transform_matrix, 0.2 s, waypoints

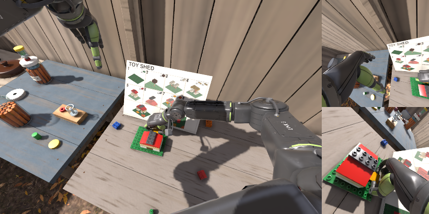R 462 -92 7, -3 -1 -100, 50 87 -2, 16, tips 18 25 107, 18 67 108, 7 45 63, -10 42 56, -21 41 51. L 528 55 431, 0 0 -100, -100 0 0, 96, tips 15 12 123, 21 -106 124, 4 -106 125, -13 -107 122, -28 -104 102. Base. Camera 98 -21 654, 62 -17 -77, -26 -96 0
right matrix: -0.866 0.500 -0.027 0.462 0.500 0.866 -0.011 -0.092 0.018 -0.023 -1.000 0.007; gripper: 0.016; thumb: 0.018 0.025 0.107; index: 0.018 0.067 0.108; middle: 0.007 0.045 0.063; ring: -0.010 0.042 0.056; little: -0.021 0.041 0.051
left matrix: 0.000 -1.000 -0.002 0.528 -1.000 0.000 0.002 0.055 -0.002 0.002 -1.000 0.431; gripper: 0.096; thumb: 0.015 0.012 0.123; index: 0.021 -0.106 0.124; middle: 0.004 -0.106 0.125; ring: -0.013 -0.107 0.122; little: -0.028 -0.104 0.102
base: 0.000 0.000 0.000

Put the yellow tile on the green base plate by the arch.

right matrix: -0.866 0.500 -0.027 0.461 0.500 0.866 -0.011 -0.091 0.018 -0.023 -1.000 0.006; gripper: 0.001; thumb: 0.018 0.037 0.103; index: 0.019 0.055 0.102
left matrix: 0.000 -1.000 -0.002 0.528 -1.000 0.000 0.000 0.056 0.000 0.002 -1.000 0.431
